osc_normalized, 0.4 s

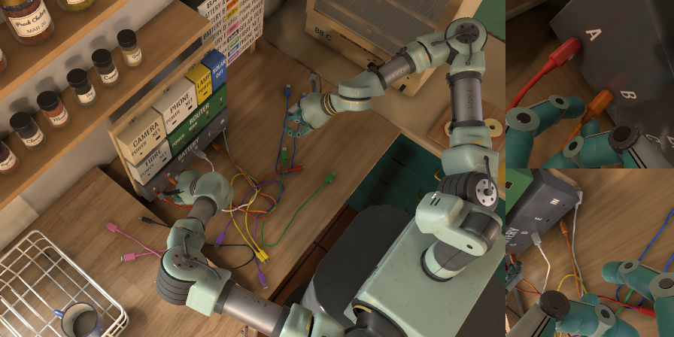R 521 -210 169, 58 27 -77, -69 -33 -64, 31, tips 0 28 103, 18 10 147, -18 11 147. L 665 97 51, 65 -1 -76, 76 -1 65, 21, tips 0 -28 100, 12 -7 146, -12 -6 146. Base. Camera 148 435 1333, 27 -36 -89, -77 -64 2

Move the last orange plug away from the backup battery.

[0.159, 0.131, -0.031, 0.003, 0.003, -0.230, 0.56, 0.000, 0.000, 0.000, 0.000, 0.000, 0.000, 0.000, 0.000, 0.000, -0.088, -0.002, 0.128, 0.002, 0.015, -0.021, 0.71, 0.000, -0.001, 0.015, 0.000, 0.000, 0.000, 0.000, 0.000, 0.000, 0.000, 0.000, 0.000]
